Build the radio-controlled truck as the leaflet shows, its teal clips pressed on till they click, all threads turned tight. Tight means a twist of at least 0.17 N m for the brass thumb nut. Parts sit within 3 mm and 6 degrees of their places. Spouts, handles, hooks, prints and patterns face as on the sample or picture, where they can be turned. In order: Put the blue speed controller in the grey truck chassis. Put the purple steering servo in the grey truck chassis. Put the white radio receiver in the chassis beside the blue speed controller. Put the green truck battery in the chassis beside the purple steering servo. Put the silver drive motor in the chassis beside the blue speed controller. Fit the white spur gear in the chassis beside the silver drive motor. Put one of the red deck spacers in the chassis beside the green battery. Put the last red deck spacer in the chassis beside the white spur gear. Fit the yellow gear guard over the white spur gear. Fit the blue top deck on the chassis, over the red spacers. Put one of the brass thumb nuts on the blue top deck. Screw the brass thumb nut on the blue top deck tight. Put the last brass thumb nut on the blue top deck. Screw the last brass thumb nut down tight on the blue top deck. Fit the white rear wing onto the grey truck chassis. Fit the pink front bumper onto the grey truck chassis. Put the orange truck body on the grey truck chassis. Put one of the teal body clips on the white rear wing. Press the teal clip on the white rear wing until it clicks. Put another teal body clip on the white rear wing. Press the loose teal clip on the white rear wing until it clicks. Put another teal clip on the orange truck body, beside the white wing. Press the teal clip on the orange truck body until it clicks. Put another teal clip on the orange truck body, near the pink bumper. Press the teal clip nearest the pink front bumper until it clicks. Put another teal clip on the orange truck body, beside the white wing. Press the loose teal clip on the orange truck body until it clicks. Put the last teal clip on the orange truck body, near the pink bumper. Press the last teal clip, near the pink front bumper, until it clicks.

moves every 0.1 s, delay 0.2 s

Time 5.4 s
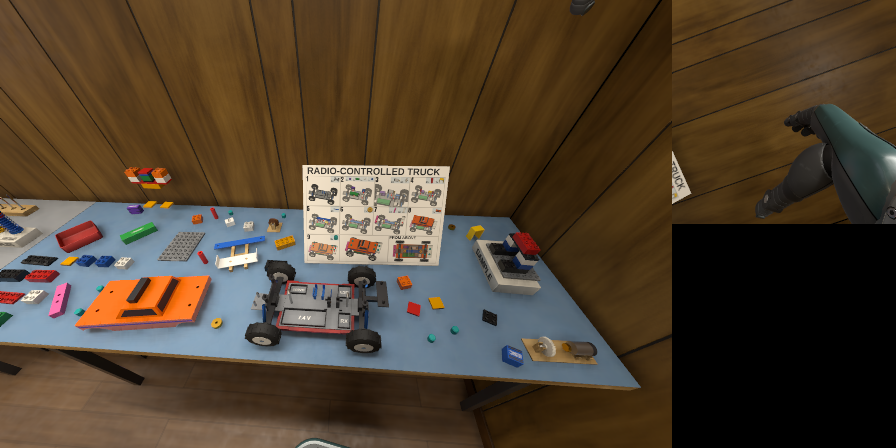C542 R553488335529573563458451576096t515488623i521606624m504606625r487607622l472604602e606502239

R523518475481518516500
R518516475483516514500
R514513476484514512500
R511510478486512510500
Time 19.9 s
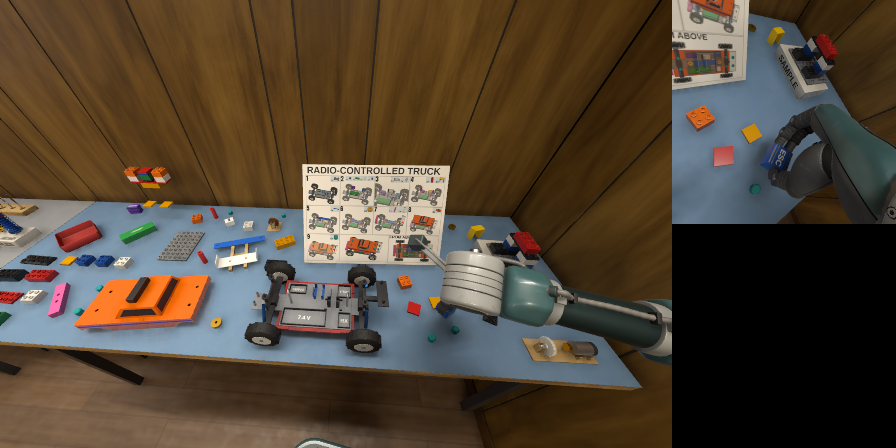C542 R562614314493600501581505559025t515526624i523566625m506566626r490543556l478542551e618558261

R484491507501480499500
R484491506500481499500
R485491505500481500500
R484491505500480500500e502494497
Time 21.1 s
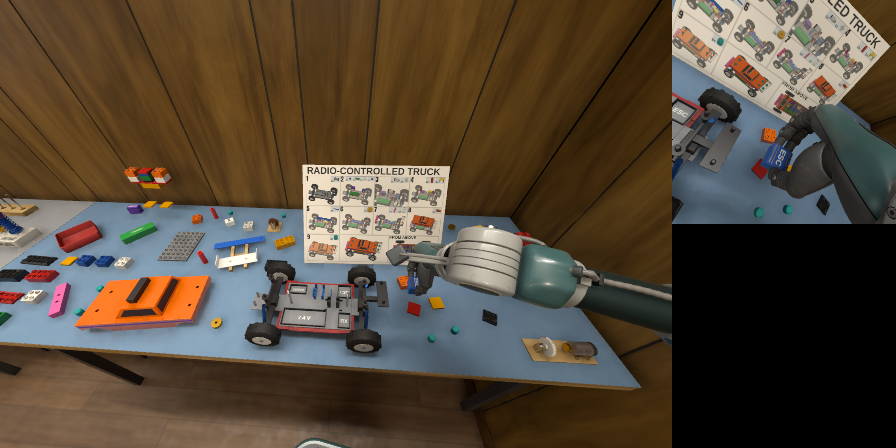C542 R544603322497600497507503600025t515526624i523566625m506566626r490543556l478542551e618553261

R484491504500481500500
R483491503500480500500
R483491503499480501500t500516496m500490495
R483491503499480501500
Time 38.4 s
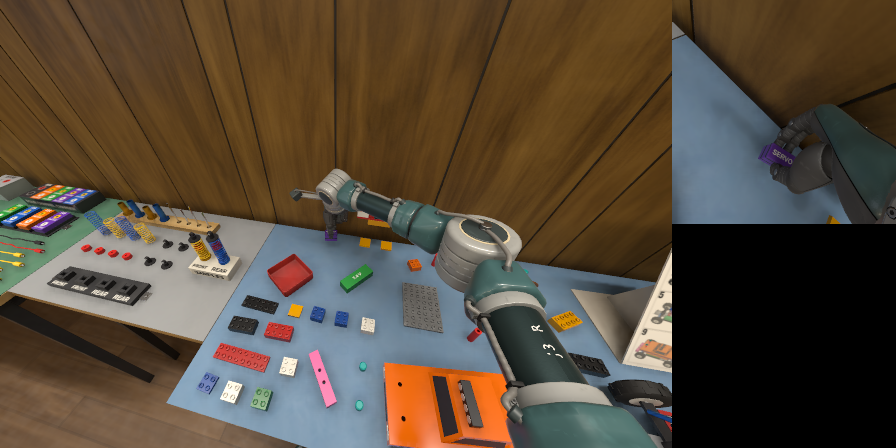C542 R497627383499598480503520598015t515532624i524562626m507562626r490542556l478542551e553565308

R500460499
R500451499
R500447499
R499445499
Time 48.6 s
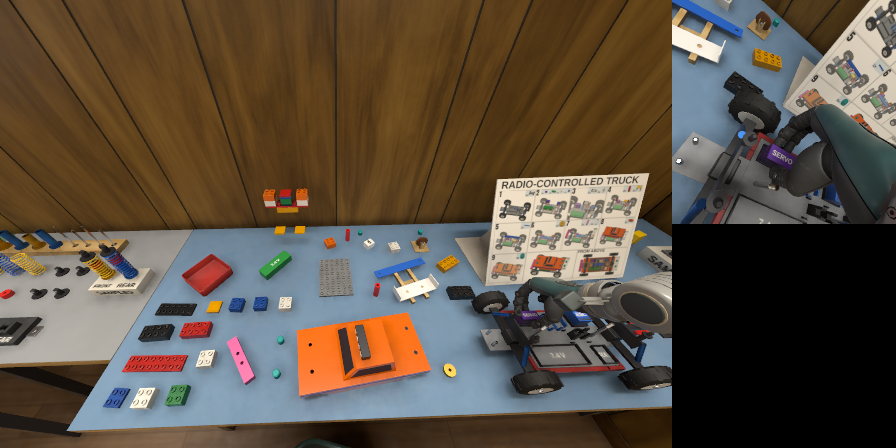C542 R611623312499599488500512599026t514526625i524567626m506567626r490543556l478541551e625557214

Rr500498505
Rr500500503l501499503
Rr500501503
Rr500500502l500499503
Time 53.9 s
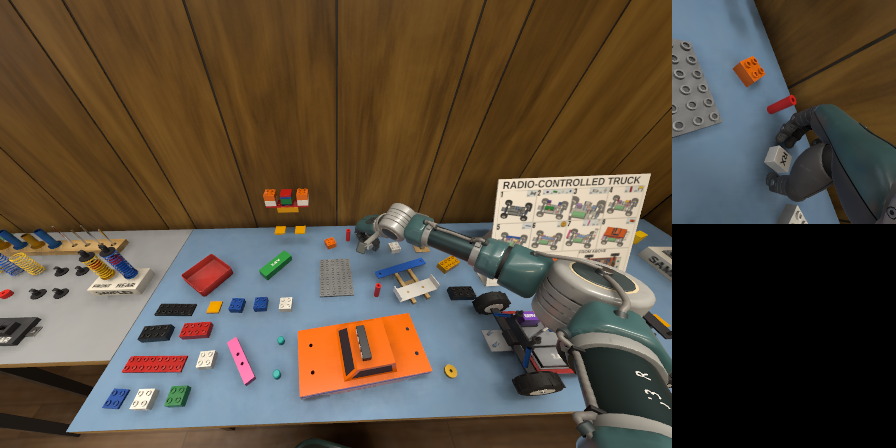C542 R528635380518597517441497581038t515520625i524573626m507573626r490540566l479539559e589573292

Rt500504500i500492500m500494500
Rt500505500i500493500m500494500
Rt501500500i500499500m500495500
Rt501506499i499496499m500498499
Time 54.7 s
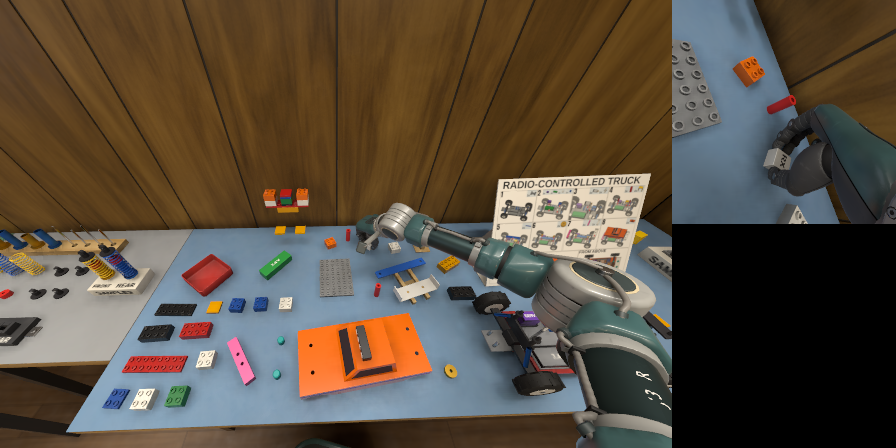C542 R528635380518597517441497581020t515527625i524561626m506563625r490540565l479539559e589573292

R499482499r500500497l501500498
R499481499l500500498
R499486499m500492497r500500497l500500498
R499493500
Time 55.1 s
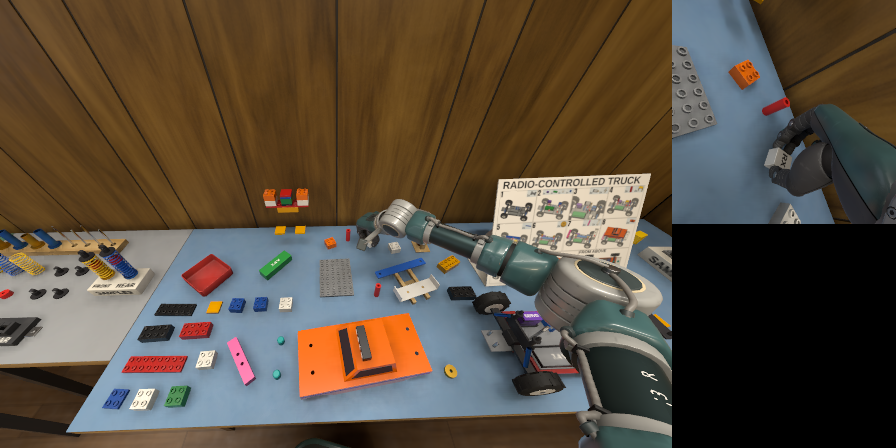C542 R528632380518597517441497581019t514528624i524561626m506563625r490540561l479540555e590571292

Ri499489496r500501497l500501498
hold
hold
R505497493500499500500m500493497r500501499l500501499
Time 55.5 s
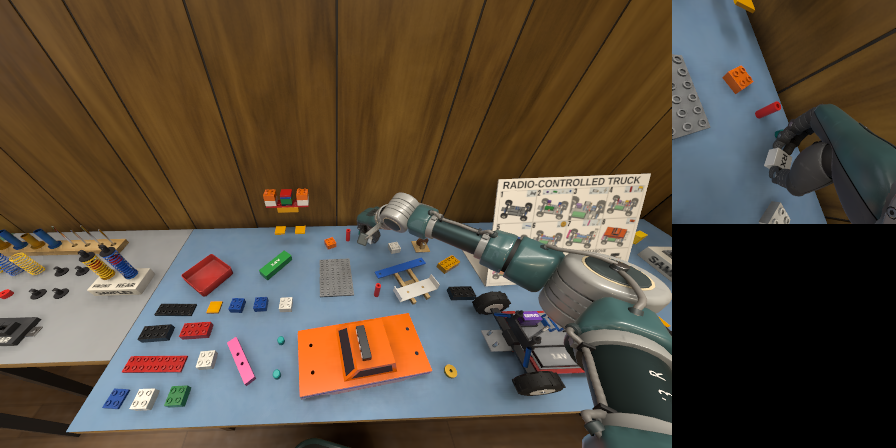C542 R528628380518597517441497581019t514528624i524561626m506563625r490540559l479540553e590569292

R513494487500497500500
R524490481500495501500
R531487476500493501500r499501499e531490474
R537485471500491500500e535487467
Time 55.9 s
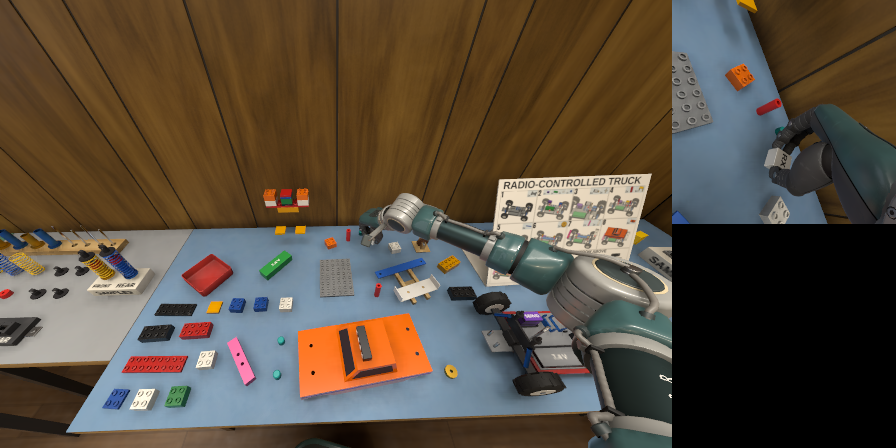C542 R531627377518597517440497580019t514528625i524560626m507563625r490542557l478541552e593569290

R539484468500490500500e535489462
R540485466500491500500e533490459
R541484466500491500500
R541484466499490500500
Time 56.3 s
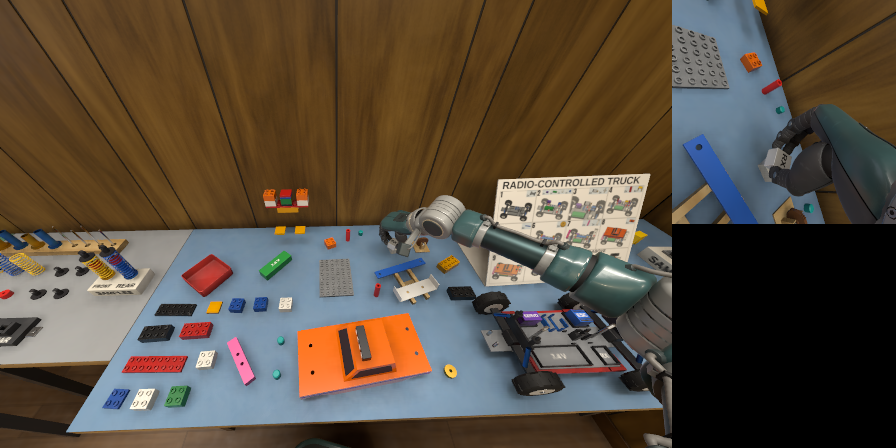C542 R545622367515597520431496572019t514528625i524560626m507563625r490542556l478542551e607564277

R541485467499490500500
R540484467499490500500
R541484467499490500500
R541484467499490500500
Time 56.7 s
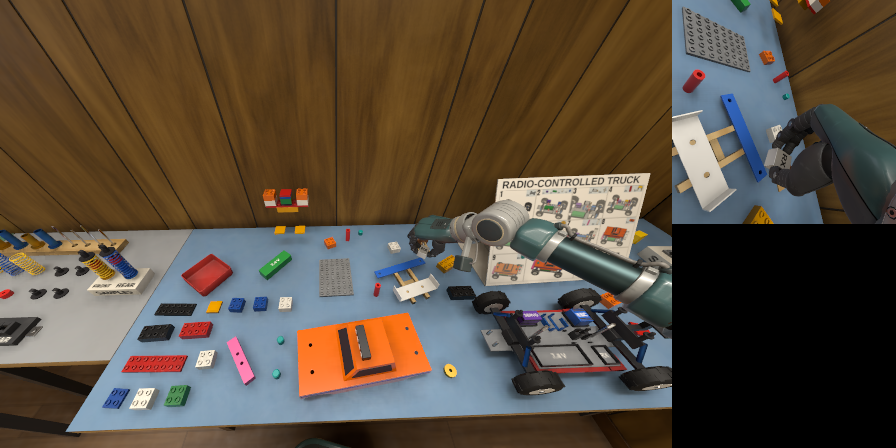C542 R563615353512597522422495562019t514528625i524560626m507563625r490542556l478542551e618561259

R541485467499490500500
R541485467499491499500e508492462
R541484467499491499500
R541483467500490500500
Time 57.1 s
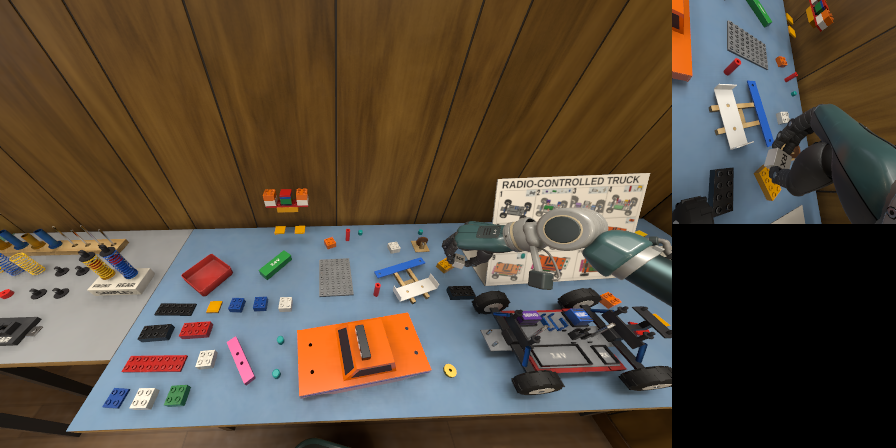C542 R580608340508597523414496550019t514528625i524560626m507563625r490542556l478542551e624559242

R541484467499490500500
R542485467499490500500
R542485468499490500500
R542486467499490499500
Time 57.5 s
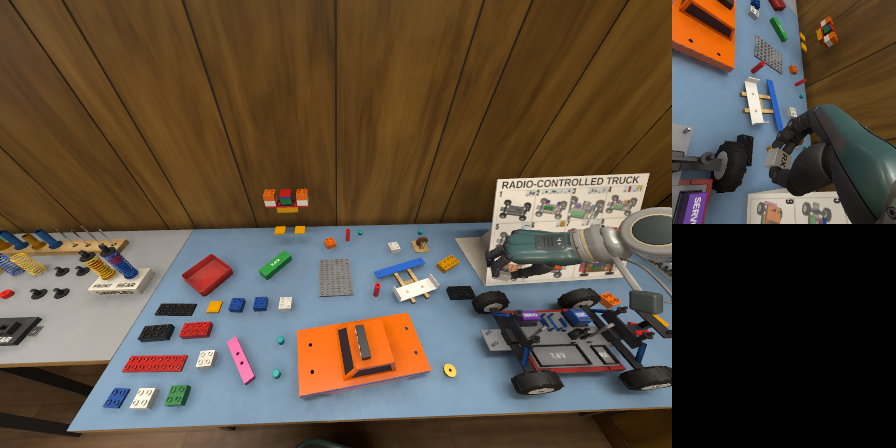C542 R597602326505597524408496538019t514528625i524560626m507563625r490542556l478542551e625557228

R542487467499490499500
R542491467499490499500
R543496467499491500500
R542505467499491500500
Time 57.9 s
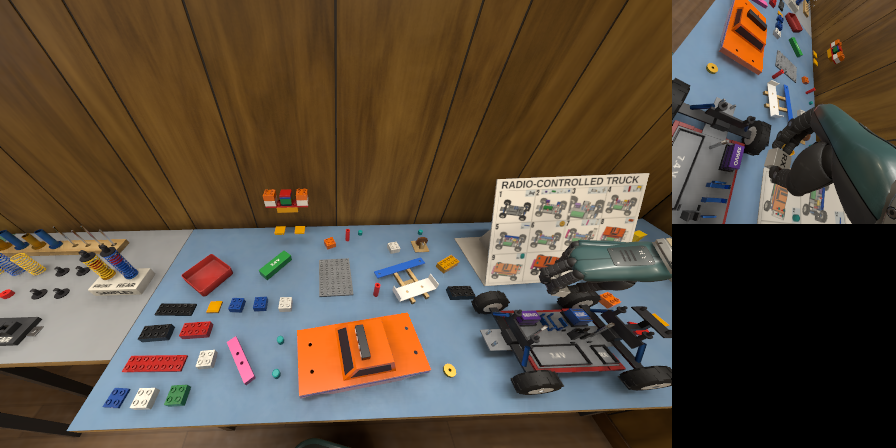C542 R615596313502597524403496524019t514528625i524560626m507563625r490542556l478542551e625556219

R540515468499491499500
R534529473499492499500
R526539479499494500500
R516543486499496500500
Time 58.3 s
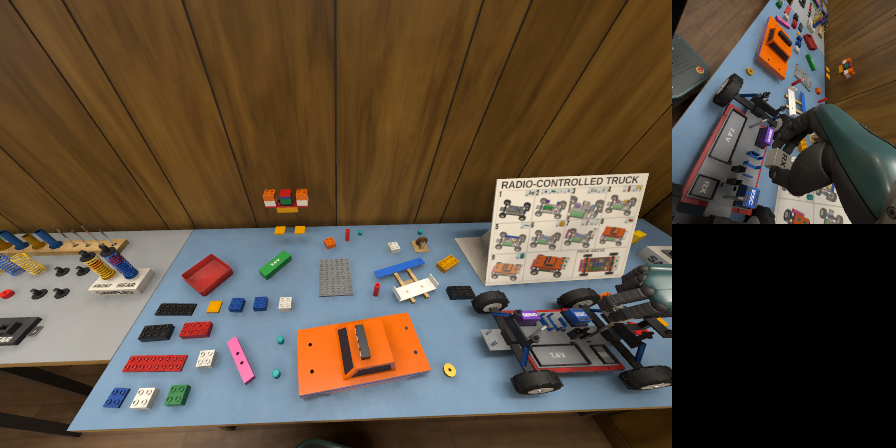C542 R633598299499597524401496511019t514528625i524560626m507563625r490542556l478542551e625555215

R508541492500497499500
R502532496
R500522497
R499511498
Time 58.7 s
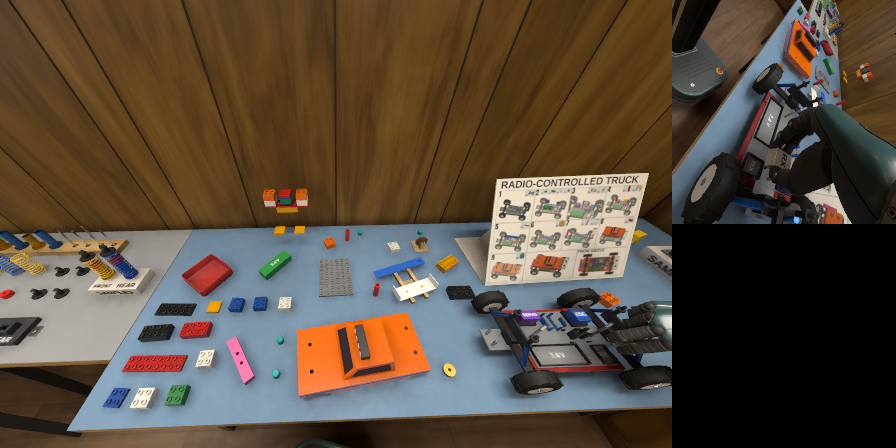C542 R641615293497597523400496504019t514528625i524560626m507563625r490542556l478542551e625557217

R498504499
hold
hold
hold
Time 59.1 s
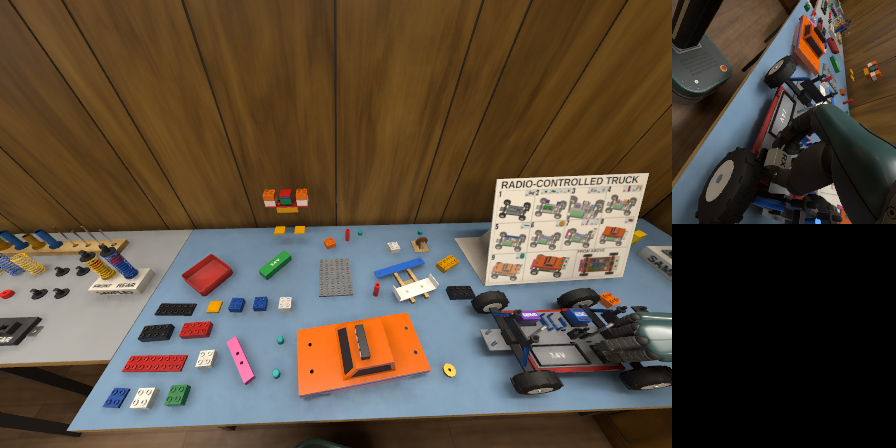C542 R641621292498597523400497504019t514528625i524560626m507563625r490542556l478542551e625558217

Rt503519494r500501499
R499498500
hold
hold
R498499499
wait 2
R499500499501501501500
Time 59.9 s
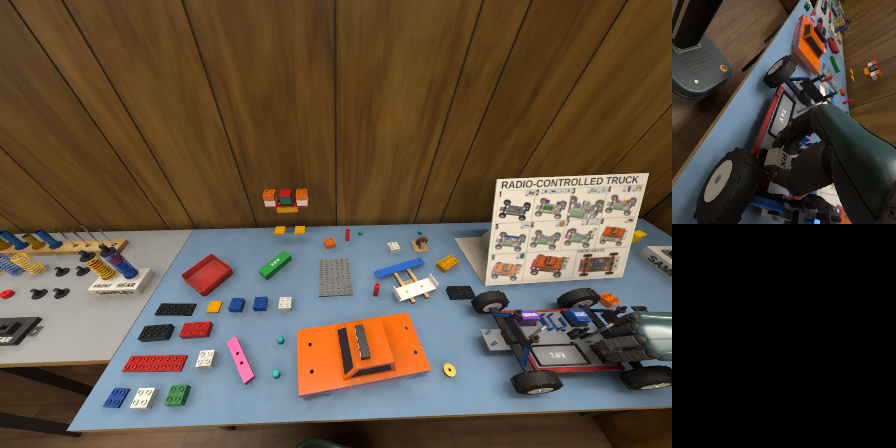C542 R641621293498597523400497504019t515528624i524561626m507563625r490543556l478542551e625558217

R499502499502502501500
R499503498
R499504498
R499506499
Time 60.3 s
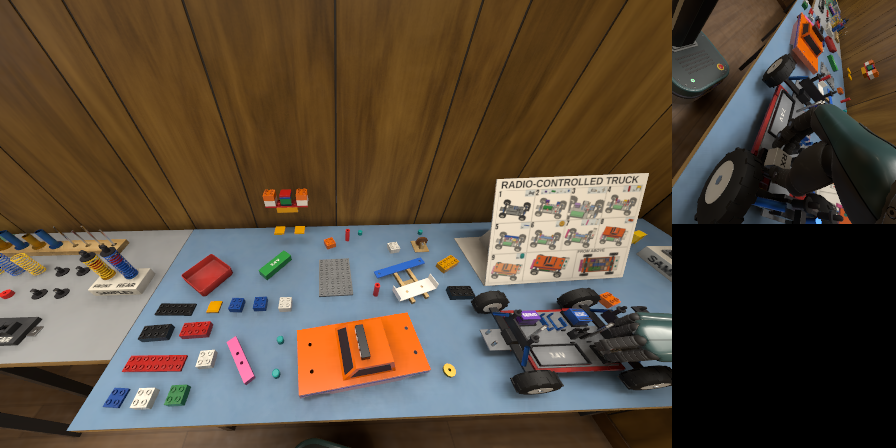C542 R641622292497597525400496506019t515528624i524561626m507563625r490543556l478542551e625558217

R499507500
R498505500
hold
hold
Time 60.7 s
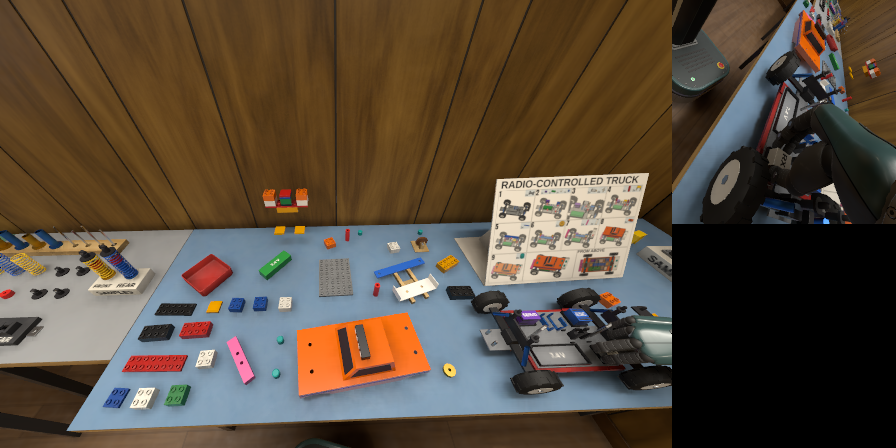C542 R642625292497597525400496506019t515528624i524561626m507563625r490543556l478542551e625558217

hold
R499500499t503514496i498492497m499495498
Rt501505499i499497499m500498499
Rt500499500i500501500m500501500
R499499499t500499500i500501500m500501500
Rt500498500i500502500m500502500
Rt500498500i500502500m500502500
Rt500495500i500507500m500506500r500499501l500499501
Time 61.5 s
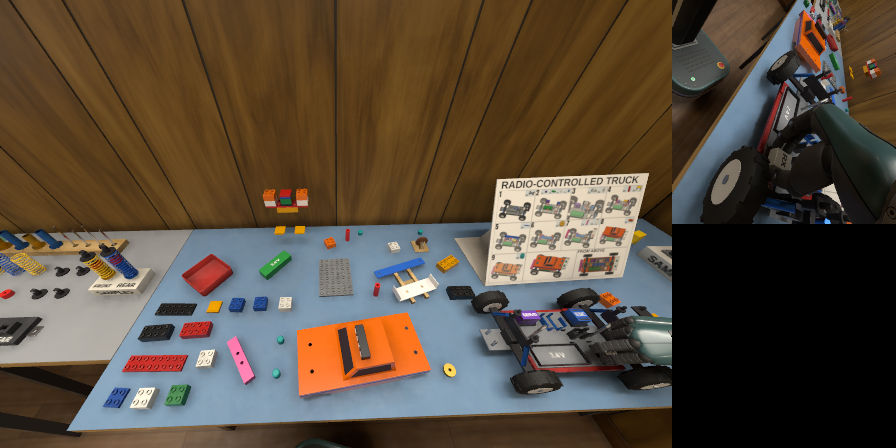C542 R642625292497597525400496506023t514526624i524562626m506564625r490543556l478542551e625558217

Rt501491500i500513500m500511500r500499502l500500503
Rt501488500i500515499m500513500r500498506l500499504
Rt501492500r500499504l501497504
Rr500497504l501498504
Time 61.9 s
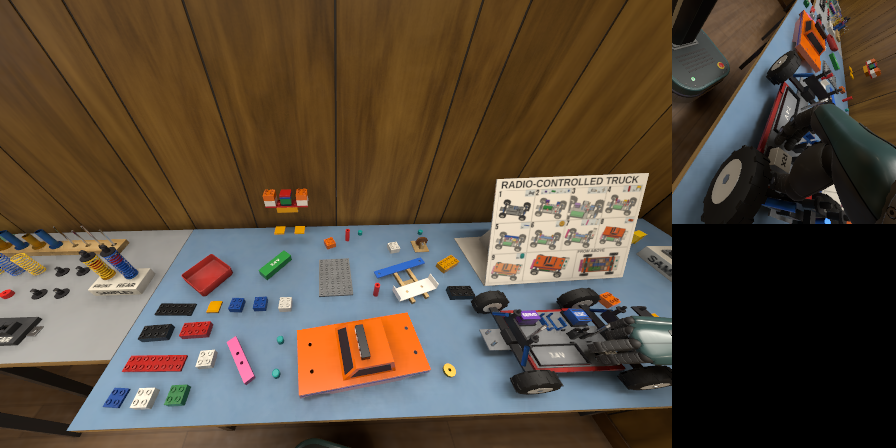C542 R642625292497597525400496506038t515519624i524572626m507573625r490542557l478541553e625558217

Rt500498500r500498503l501499504
Rr500499503
hold
Rt500498500r500500502
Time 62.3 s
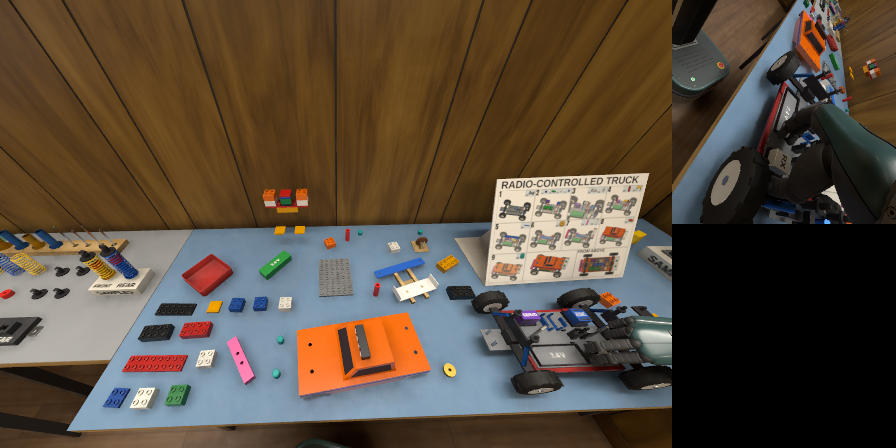C542 R642625292497597525400496506050t515515624i524580625m507580625r490539563l479539558e625558217

Rr500501502
R498498499
R498491499
R499482499
R499470499t500501500
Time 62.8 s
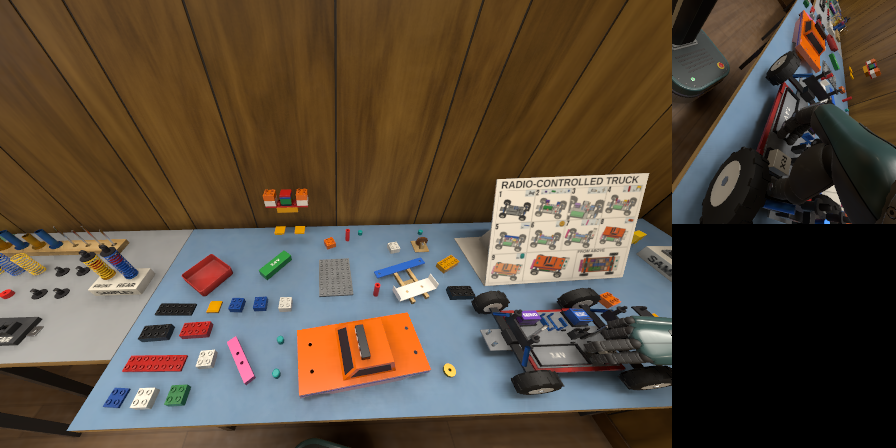C542 R641624292497597525400496506051t515513624i524580625m507580625r490540566l479539559e625558217

R498462500t500501500
R491455503500501500500
R481456506499502500500
R466467511499503500500
